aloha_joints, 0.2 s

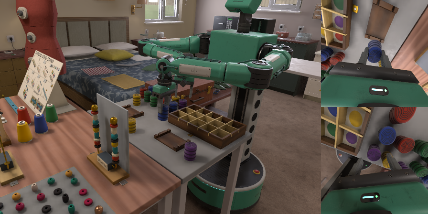R joints 84 38 -92 132 83 -89 56, 392 -111 98, 0 0 -100, 63 -78 0, 73. L joints 89 18 -89 76 88 -91 -20, 675 46 141, 1 0 -100, 98 21 1, 36. Torso joints 550. Base. Camera 1320 802 591, -58 -70 -41, -78 63 4
[1.559, 0.307, -1.546, 1.325, 1.543, -1.580, -0.345, 0.32, 1.474, 0.663, -1.606, 2.308, 1.445, -1.552, 0.971, 0.66, 0.550, 0.000, 0.000, 0.000]

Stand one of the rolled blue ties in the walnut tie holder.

[1.548, 0.420, -1.531, 1.544, 1.549, -1.600, -0.153, 0.32, 1.474, 0.662, -1.607, 2.307, 1.445, -1.552, 0.971, 0.66, 0.550, 0.000, 0.000, 0.000]
